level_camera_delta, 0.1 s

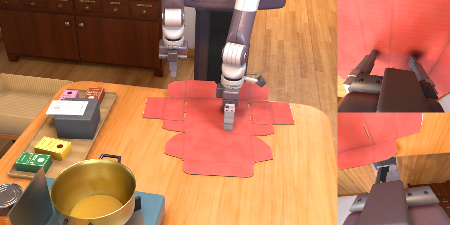R 14 716 1321, 1 98 18, -100 -1 10, 0. L 190 774 1123, 0 100 0, 18 0 98, 94. Base. Camera 789, 0 56 83, 100 1 0

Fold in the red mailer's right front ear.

R497523493500499499500 L501506502499500500501 B500500500
